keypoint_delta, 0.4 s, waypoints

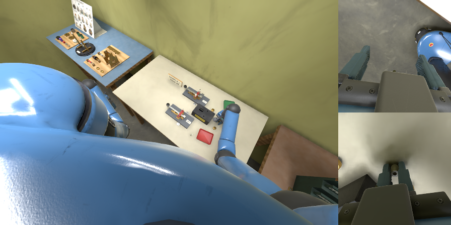R 393 840 316, 0 100 0, 51 0 -86, 17. L -451 732 412, 0 100 0, 93 0 -37, 94. Base. Camera 855, 0 90 43, 100 0 0

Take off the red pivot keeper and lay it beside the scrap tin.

R500493500494500508505500491 L500500500 B500500500
